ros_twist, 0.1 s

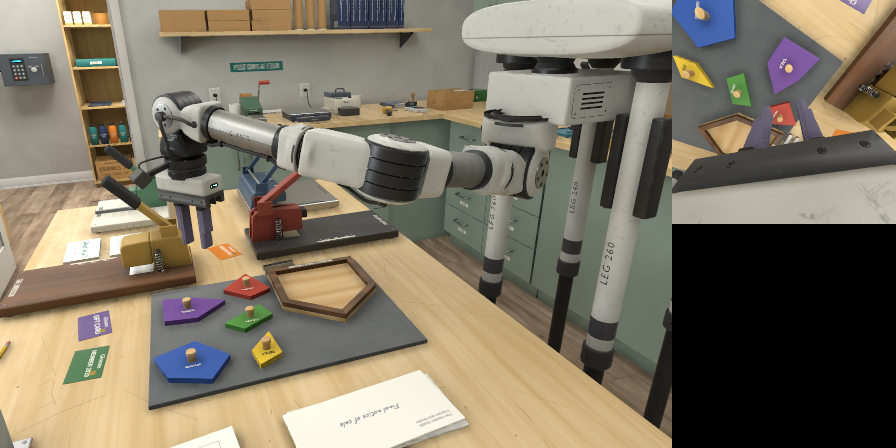R 833 -140 148, 0 0 -100, 62 -79 0, 34. Base. Camera 912 679 477, -37 -86 -36, -92 40 -2

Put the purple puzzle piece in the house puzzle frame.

twist: {linear: {x: 0.084, y: 0.009, z: -0.194}, angular: {x: 0.01, y: 0.03, z: -0.49}}
gripper: {position: 0.033}
cmd_vel: {linear: {x: 0.000, y: 0.000}, angular: {z: 0.00}}
